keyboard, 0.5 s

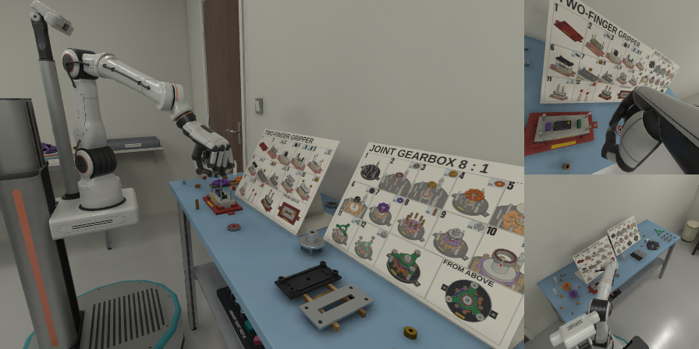R -163 258 900, -4 100 -1, 98 4 -18, 0, tips 24 49 154, 26 78 156, 9 64 89, -14 61 80, -31 59 72. Base. Camera 387, 0 26 96, 100 1 0

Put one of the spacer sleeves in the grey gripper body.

> d1 f4 w90 e14 l2 x1
